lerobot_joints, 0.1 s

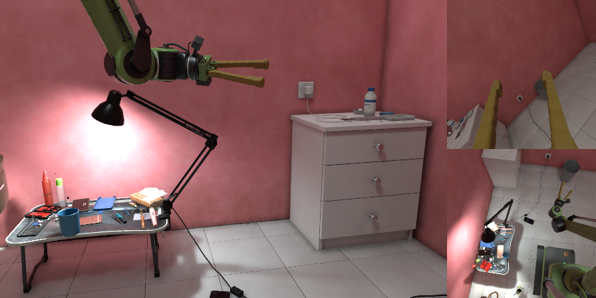R joints -28 28 153 -84 50 -69, 754 161 842, 92 -37 -10, -37 -83 -41, 86. Torso joints 18. Camera 491 -724 859, 18 96 -23, 98 -18 -2
{"j1.pos": -28.1, "j2.pos": 27.7, "j3.pos": 153.3, "j4.pos": -83.5, "j5.pos": 49.9, "j6.pos": -69.3, "grip.pos": 90, "t1.pos": 17.6}

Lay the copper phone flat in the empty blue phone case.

{"j1.pos": -31.9, "j2.pos": 29.7, "j3.pos": 154.7, "j4.pos": -80.0, "j5.pos": 52.1, "j6.pos": -60.0, "grip.pos": 90, "t1.pos": 17.6}
